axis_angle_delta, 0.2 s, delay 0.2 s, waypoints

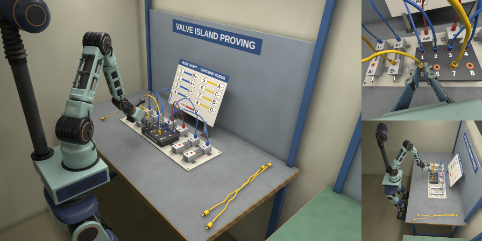R 518 254 77, 65 14 -75, 22 -98 0, 16. Base. Camera -257 -981 899, 56 67 -48, 77 -63 2

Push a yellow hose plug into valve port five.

position: 0.0 0.0 -1.2; rotation: -0.37 0.66 0.66 0.2; gripper: 0.0
base: 0.0 0.0 0.0
